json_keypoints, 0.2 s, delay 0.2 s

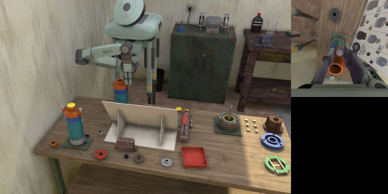R 448 58 289, 0 0 -100, 97 25 0, 27. Base. Camera 1956 509 1142, -83 -18 -53, -21 98 0
{"arm": {"points": [448.7, 57.5, 409.1, 425.5, 51.8, 289.2, 470.6, 63.7, 289.0]}, "base": [0.0, 0.0, 0.000]}

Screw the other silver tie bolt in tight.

{"arm": {"points": [447.2, 57.7, 409.3, 429.9, 41.4, 289.4, 463.3, 73.9, 289.2]}}
